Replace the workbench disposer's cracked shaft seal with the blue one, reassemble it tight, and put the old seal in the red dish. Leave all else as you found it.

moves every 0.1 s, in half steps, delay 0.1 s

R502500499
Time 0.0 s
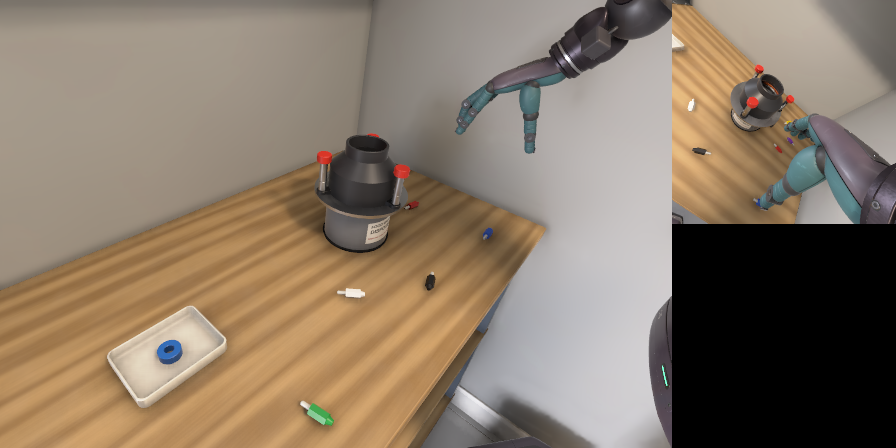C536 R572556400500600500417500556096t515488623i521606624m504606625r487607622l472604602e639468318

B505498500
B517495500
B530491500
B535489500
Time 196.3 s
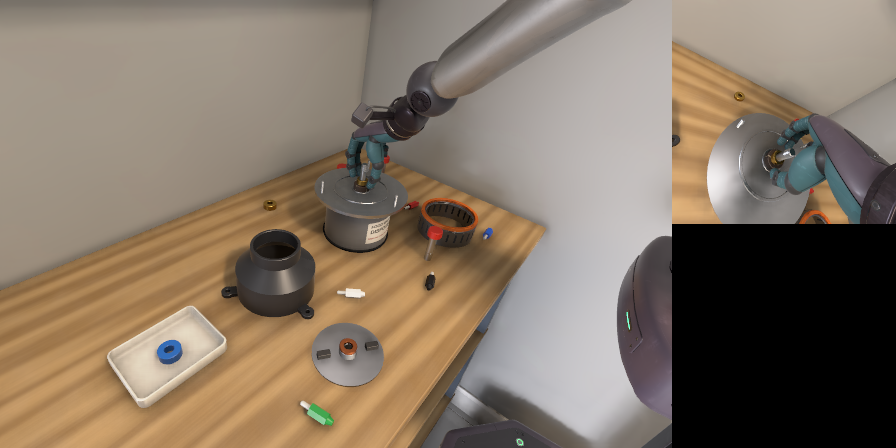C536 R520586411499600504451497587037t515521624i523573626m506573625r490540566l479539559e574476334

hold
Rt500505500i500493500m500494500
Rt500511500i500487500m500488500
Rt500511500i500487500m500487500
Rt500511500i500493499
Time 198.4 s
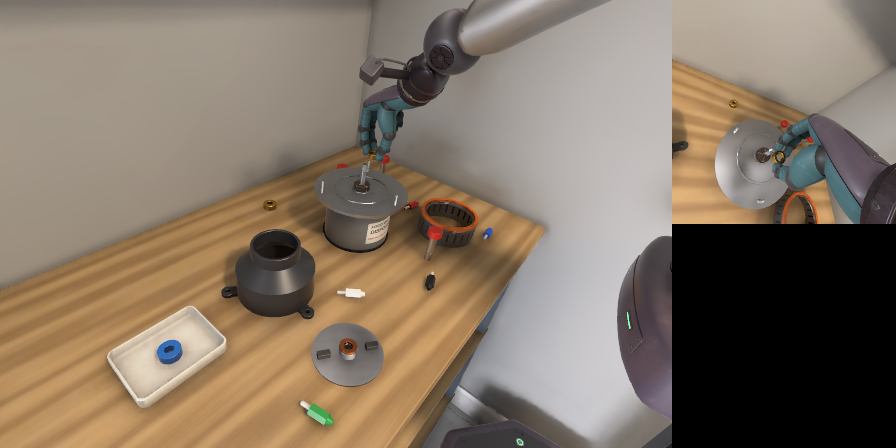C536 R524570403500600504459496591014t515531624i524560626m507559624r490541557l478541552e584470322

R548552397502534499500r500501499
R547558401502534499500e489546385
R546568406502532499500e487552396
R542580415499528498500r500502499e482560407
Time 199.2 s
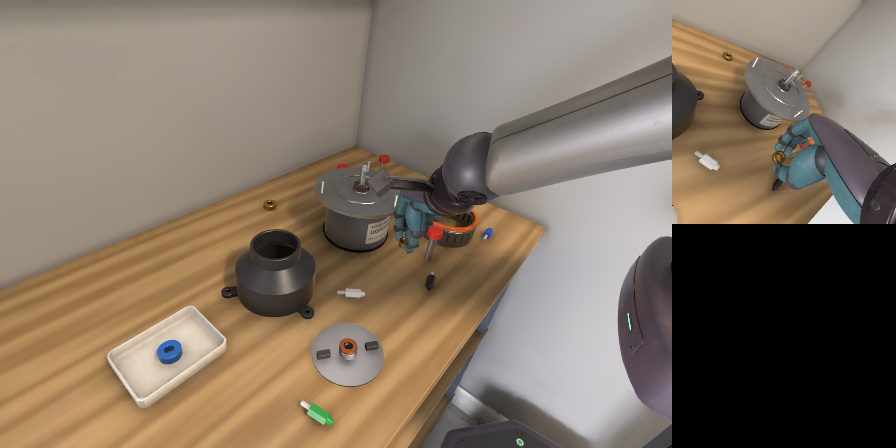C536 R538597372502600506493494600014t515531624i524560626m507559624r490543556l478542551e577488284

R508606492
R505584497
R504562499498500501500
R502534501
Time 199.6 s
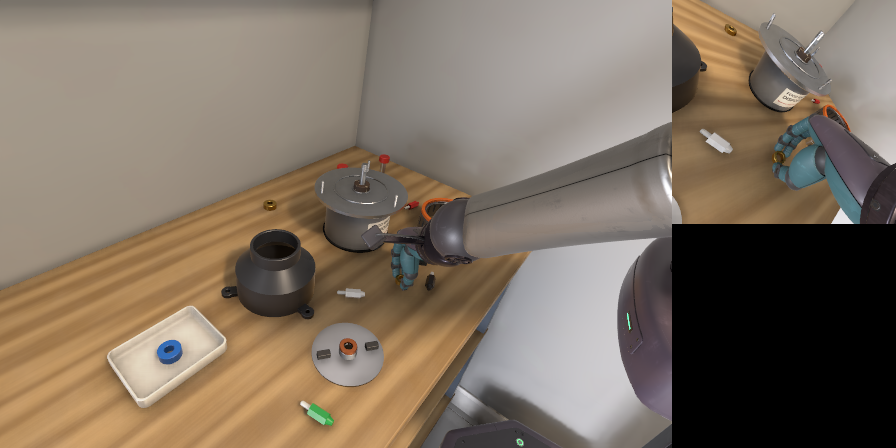C536 R539615370502600506495494600014t515531624i524560626m507559624r490543556l478542551e567502281

R502514501
hold
hold
Rt501506499i499496499m500497499
Rt500499500i500499500m500499500
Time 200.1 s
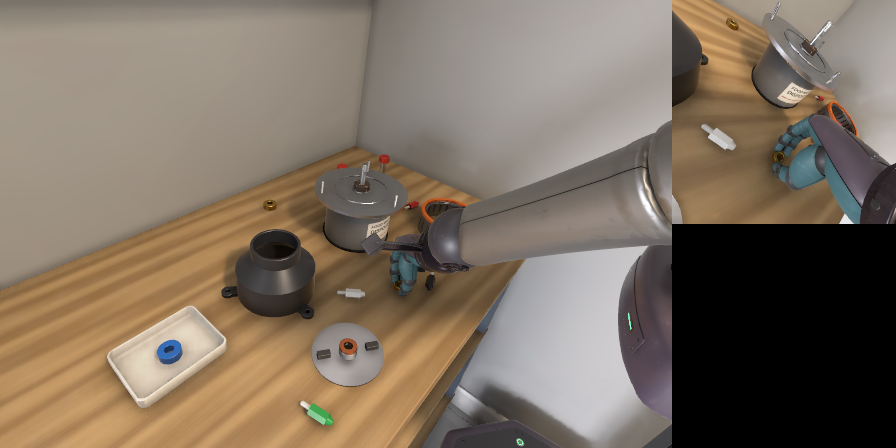C536 R539617370502600505495495600014t514531623i524560626m507559624r490543556l478542551e564504283

Rt500498500i500502500m500502500
Rt500495500i500504500m500504500
Rt500489500i500513499m500512499r500499502l500499501
Rt501482501i500518499m500518500r500496504l501497503
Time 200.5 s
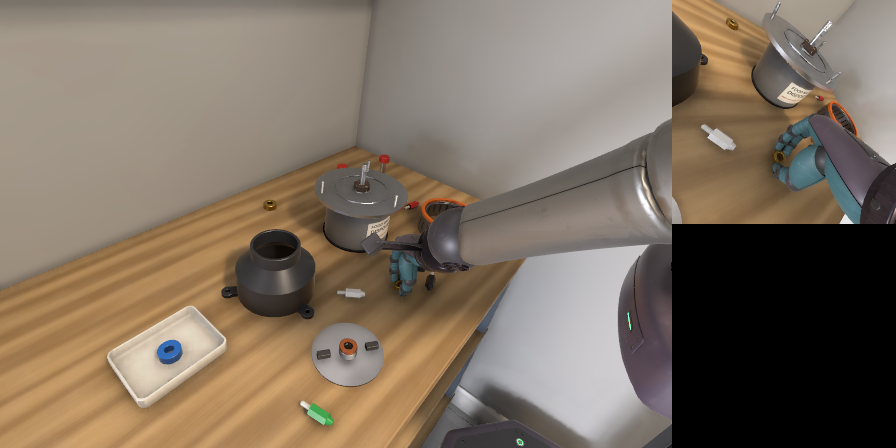C536 R539617370502600505496495600017t514530623i524562626m507562625r490543556l478542551e564504283

Rt501479501i499518498m500513500r500499505l500498505
Rt501479502i499507500r500497505
Rt501481501i499499500r500500506l500500502
Rt501484501i500496501m500499501l500501503
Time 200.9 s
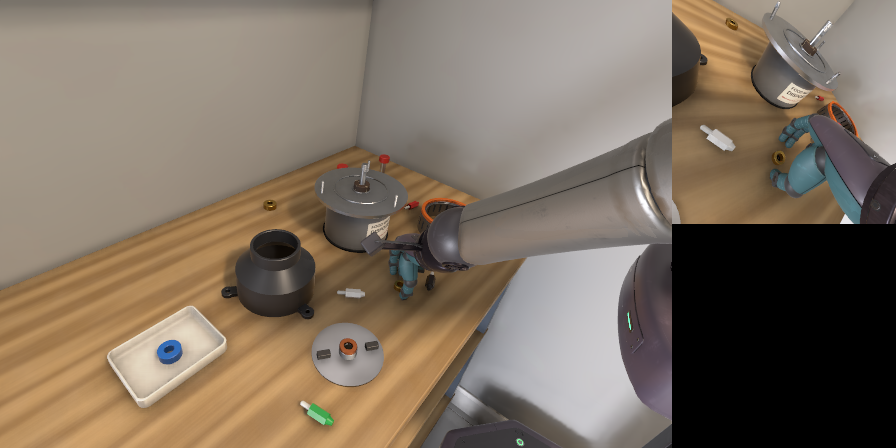C536 R539617370502600505496495600045t515519623i524581624m507577625r490541561l478539555e564504283

R501492498t501486500
R501470498r500500502
R500438500t500496500l501500501
R501404502502496499500t499510501
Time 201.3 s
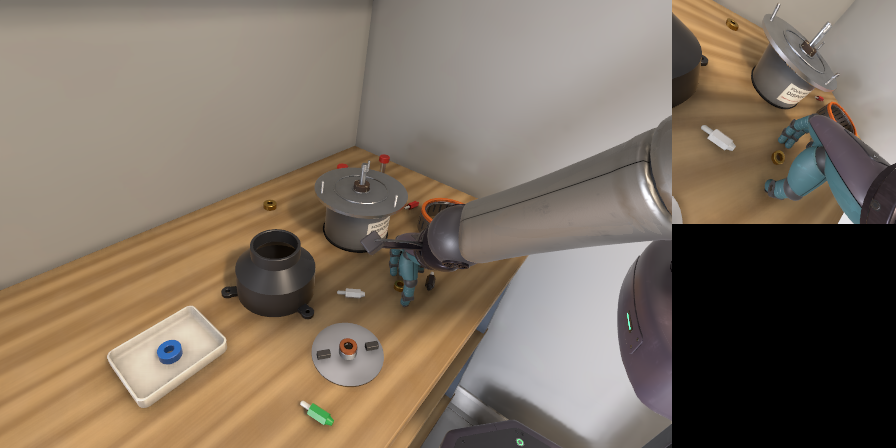C536 R539616370502600505495495600058t516504624i524577625m507577626r490540565l478540558e565502283

R498386509500490500500t499513501
R494378518500482500500t499512500l500499501
R487382536498466501500
R478394557498448499500
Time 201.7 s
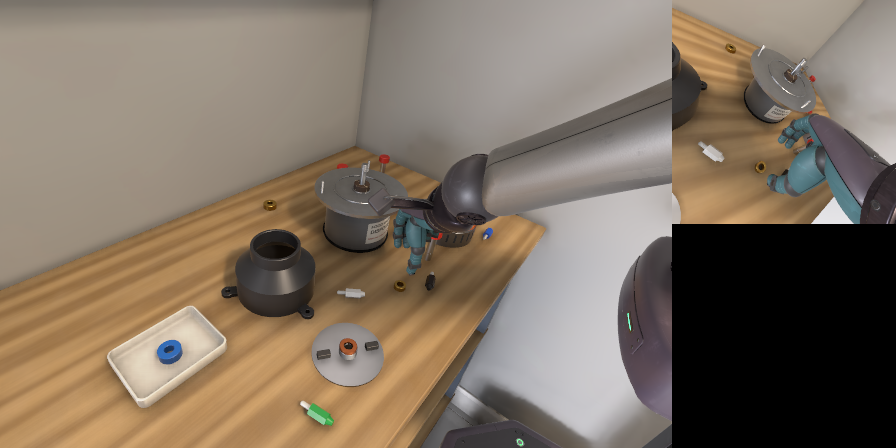C536 R538597371502600505490495599047t515514625i524577625m507577626r490540566l479540559e576489284

R474414569498438499500t500501500
R474438567498442499500
R478454557498448501500
R479462553498450501500e550454621
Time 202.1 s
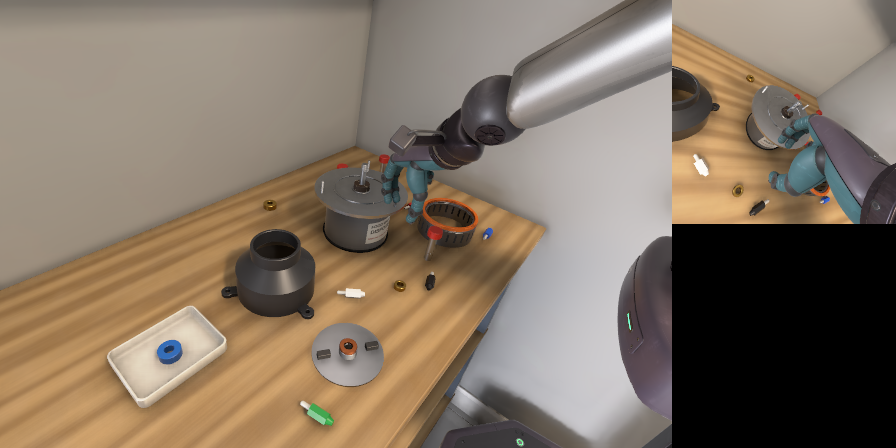C536 R533581382501600504458497591045t515517624i524577625m507576626r490540566l479539559e587471304

R481466548498454501500
R483470546500458500500
R486474541500464500500
R488476540500466500500e541488588
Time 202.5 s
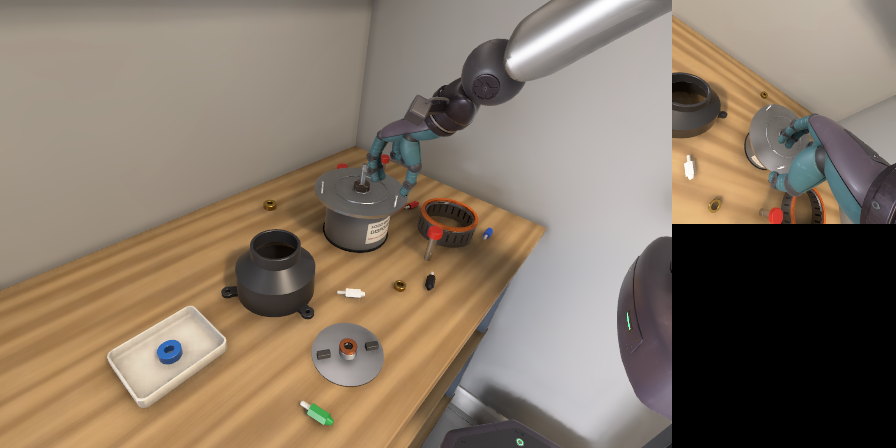C536 R529575390501600503433499575045t515517624i524577625m507576626r490540566l479539559e596464325

R487478538498466501500e538494581
R487478538498464501500e533500580
R484482543498458501500e528508586
R480486551498452499500e521514590
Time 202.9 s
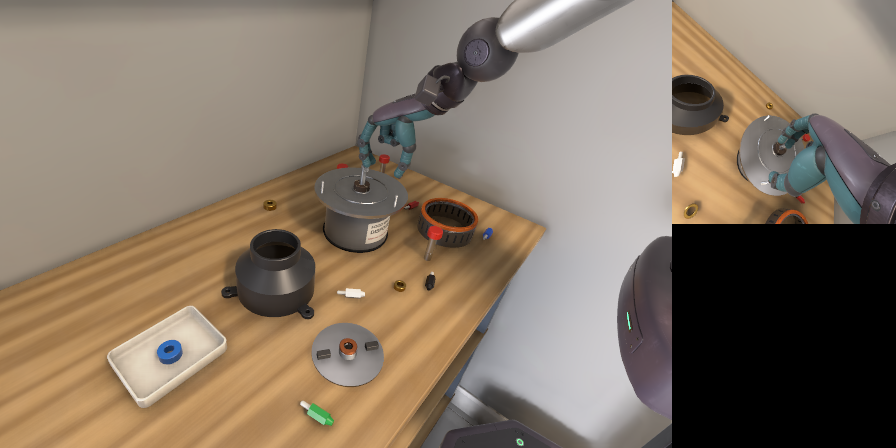C536 R526571397501600503419499559045t515517624i524577625m507576626r490540566l479539559e602462340

R478488557498448499500e516522593
R480494557498448501500e511528592
R485514547499458502500e506532585
R490532534499468502500e499534575
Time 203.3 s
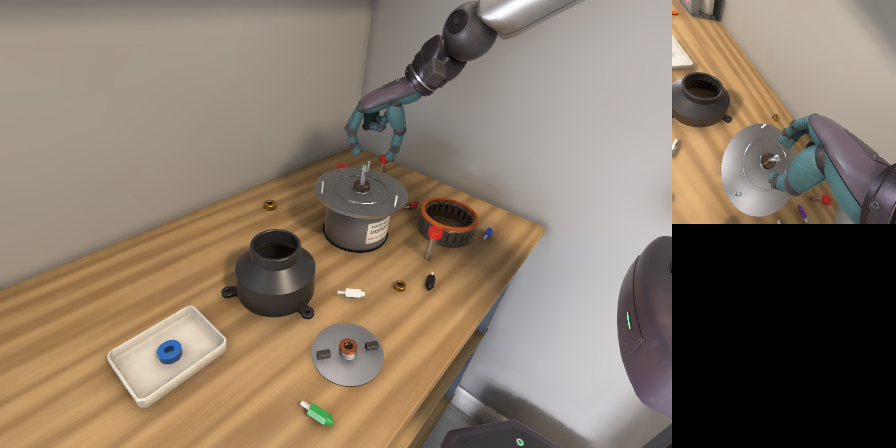C536 R522569407501600502405501532045t515517624i524577625m507576626r490540566l479539559e605466356

R494530518500482500500e496524549
hold
hold
hold
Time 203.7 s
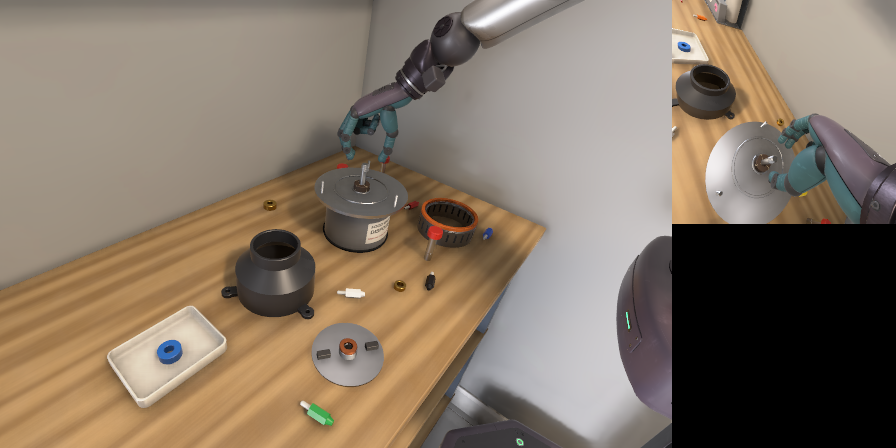C536 R520574411501600501402501518045t515517624i524577625m507576626r490540566l479539559e605470366

hold
R502520499
R502540499
R502558499
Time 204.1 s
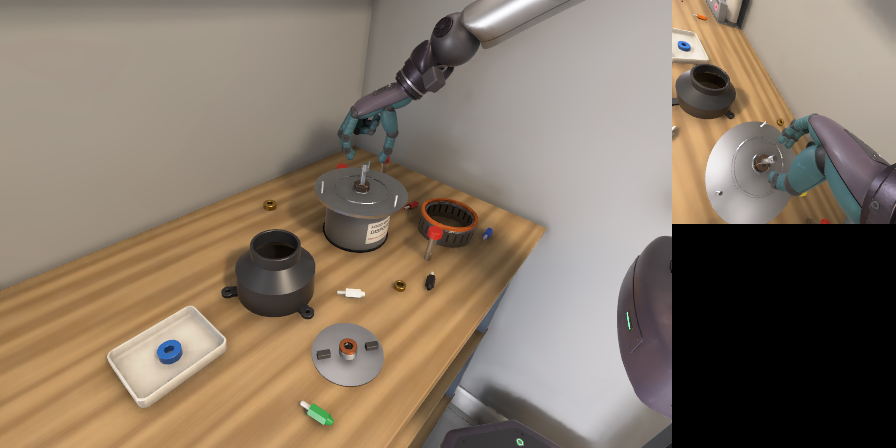C536 R520574411501600502402500518045t515517624i524577625m507577626r490540566l479539559e604470366

R502564499
R502560499
R502552499
R502530499
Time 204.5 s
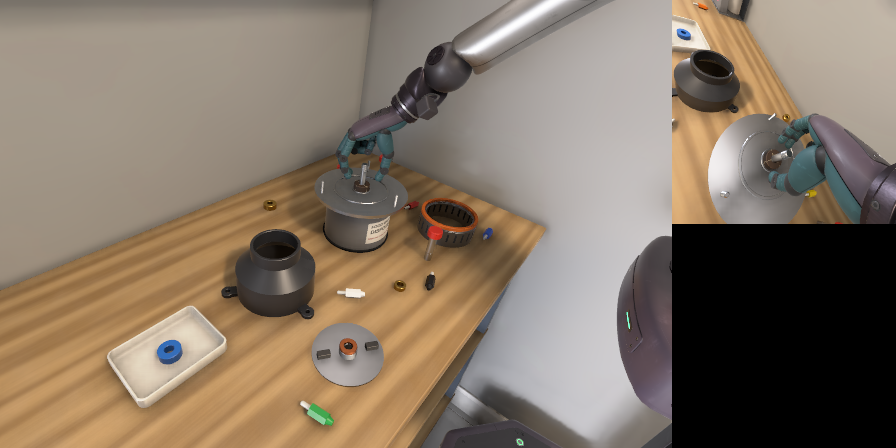C536 R520586411501600501402501518045t515517624i524577625m507576626r490540566l479539559e603475373

R502514499
hold
hold
Rt500506500i500494500m500493500
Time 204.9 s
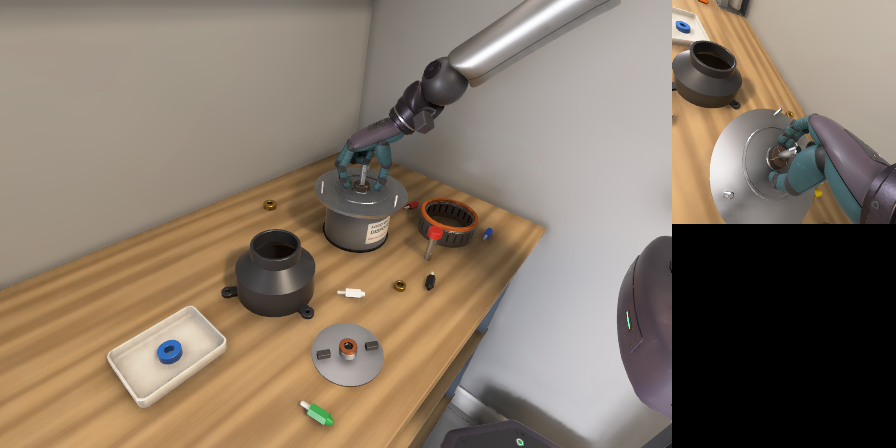C536 R520590412501600502402501518045t515517624i524577625m507576626r490540566l479539559e602477376

Rt500512500i500488500m500487500
Rt500512500i500488500m500487500
Rt500511500i500488500
Rt501505498i499497499m499495498
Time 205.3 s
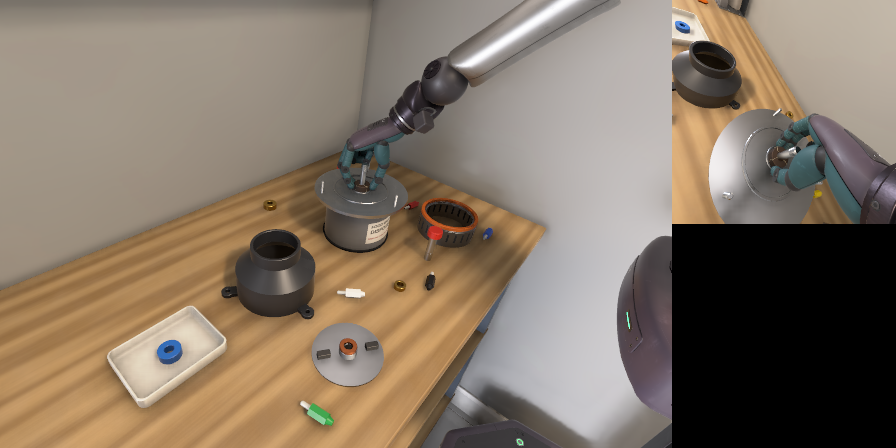C536 R520589412501600502402500518027t515525625i524567626m507567627r490540566l479539559e602477376

Rt502520493i498492496m499489494r500500497l500501498
Rt504534486i497485494m499482491l501500497
Rt504537484i498482494m499480490r500500497l501501497
R504496499i498482494m499479490r500500497l501501498
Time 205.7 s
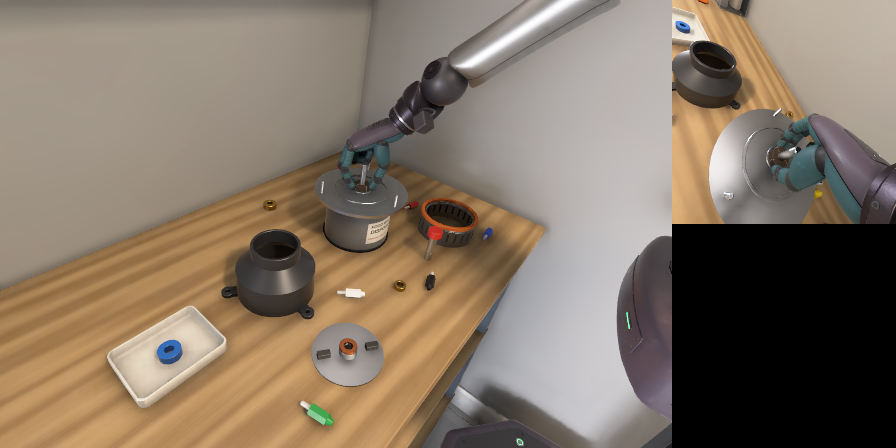C536 R520590412501600502402500518024t515527624i523566625m506567626r490540564l479539557e602477376

R502490499t503529489i498486496m499482492r500500497l501500498
R502480499t502525491i498488496m499483493r500500497l500500498
R502466499t503529490i498486496m499481492r500500497l500500498
R500450500t504532487i498483494m499479490l500500498
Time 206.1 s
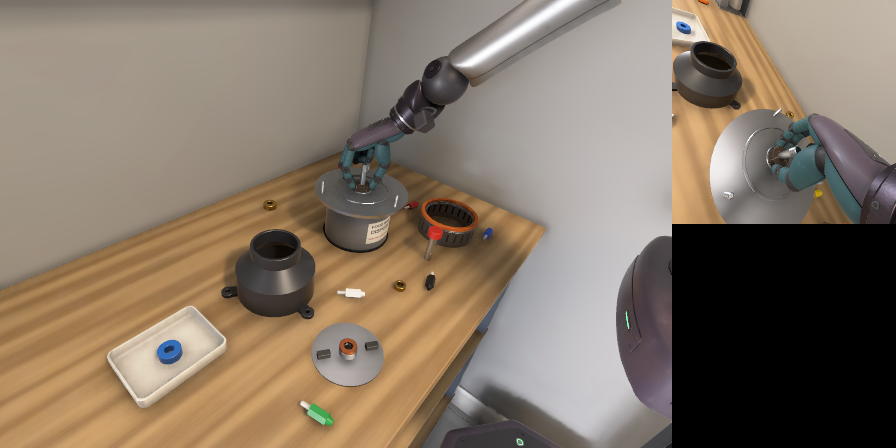C536 R520589411501600501402501518024t515528624i524566625m506568627r491540561l479540555e603477376

R500426500t505536484i497481493m500478489r500501497l500501498
R499420498m500483492l500501498
R499410498m501485493
R499414498r499501499l500501499
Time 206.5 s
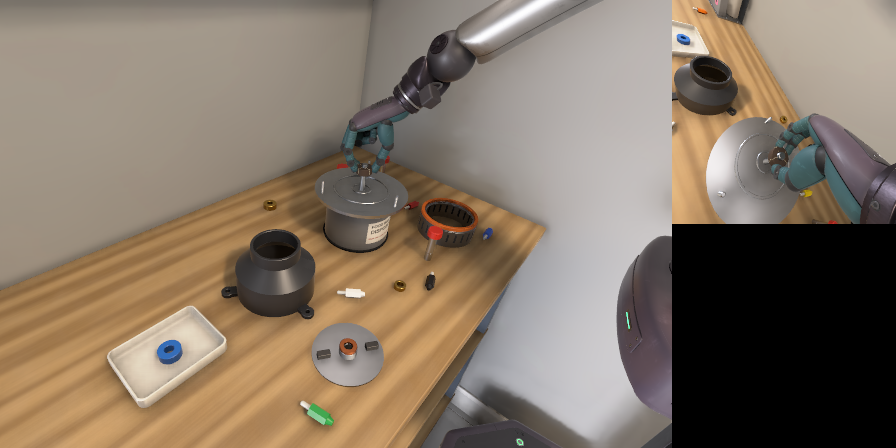C536 R520578411501600502402501518022t515528624i524565625m505564625r491541558l479541552e604472370

R501436498r499501499l500501499
hold
R504502499
Rt504536484r500502499
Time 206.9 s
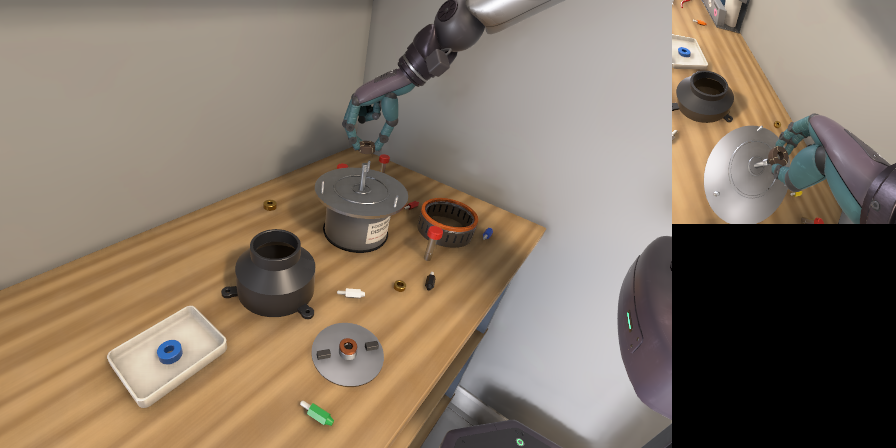C536 R520568411501600502402500518022t515528624i524566625m506564625r490542557l478542551e606468363

hold
hold
hold
B500502500
B501510500
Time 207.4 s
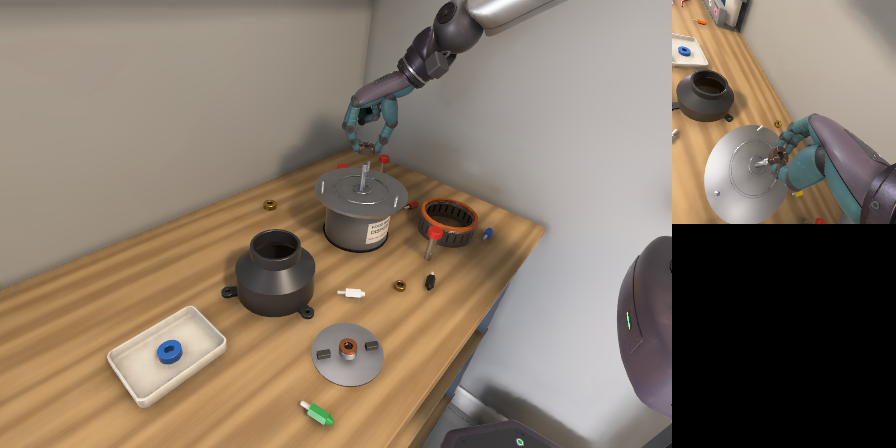C536 R520569411501600502402501518022t515528624i524566625m506564625r490543556l478542551e606469364

B503521500
B504533500
B505543500
B506551500
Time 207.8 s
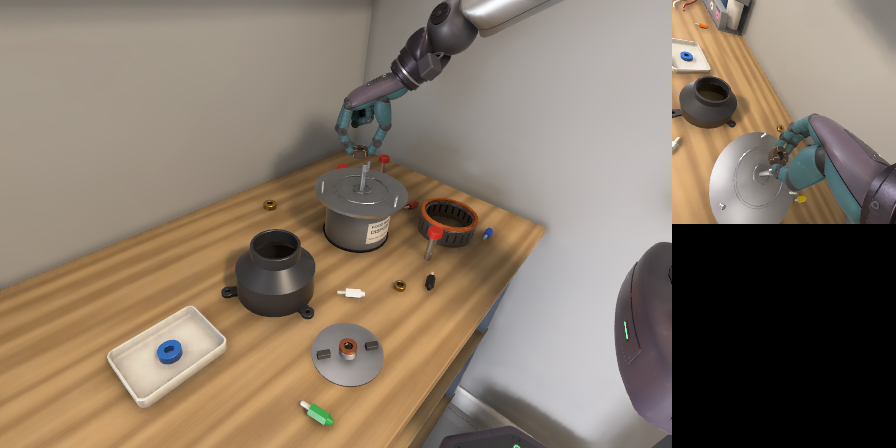C536 R515569406501600501402500518022t515528624i524566625m506564625r490543556l478542551e600469358

B507558500
B508563500
Ri497480493m500485494 B508566500
B508567500
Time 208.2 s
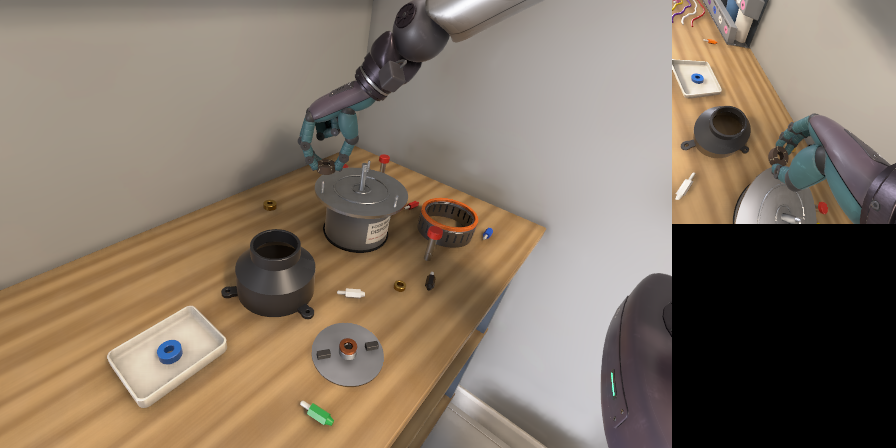C536 R499569387501600501402501518022t515528624i524566625m506564625r490543556l478542551e584469339

B508566500
B508563500
B507559500
B506553500
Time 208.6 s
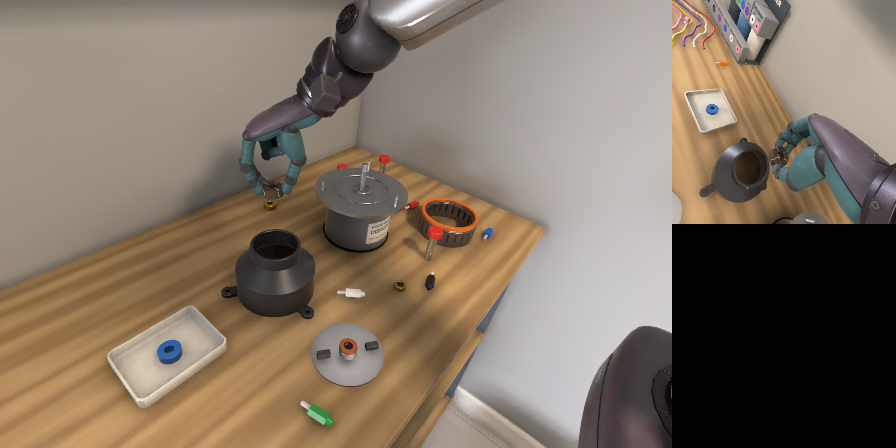C536 R480569365501600502402501518021t514529624i526565625m506565626r490543556l478542551e565469318

B505546500
B504536500
B503526500
B502515500
